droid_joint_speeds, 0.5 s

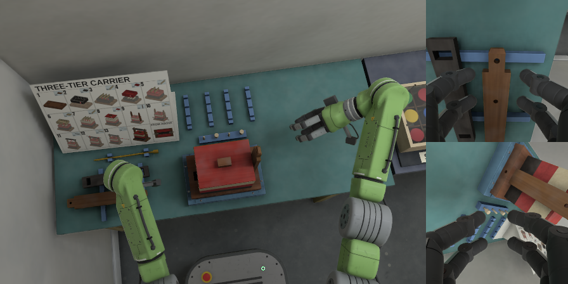R joints 23 12 67 23 110 -153 -64, 554 -219 190, 0 71 -70, -50 60 62, 24, tips 18 -20 147, 18 20 147, -18 20 147, -18 -20 147. L joints 11 -21 66 62 42 -133 36, 462 301 56, 0 12 -99, -100 1 0, 50, tips 18 33 146, 18 -33 146, -18 -33 146, -18 33 146. Torso joints 716. Base. Camera 268 67 1235, 26 -3 -96, -14 -99 -1

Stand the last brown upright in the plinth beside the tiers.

[0.00, 0.00, 0.00, 0.00, 0.00, 0.00, 0.00, 0.80, 0.000, 0.000, 0.000, 0.000, 0.000, 0.000, 0.000, 0.000, 0.000, 0.000, 0.000, 0.000, 0.00, 0.02, -0.15, 0.02, -0.12, 0.19, -0.11, 0.60, 0.000, 0.000, 0.000, 0.000, 0.000, 0.000, 0.000, 0.000, 0.000, 0.000, 0.000, 0.000, 0.000, 0.000, 0.000, 0.000]
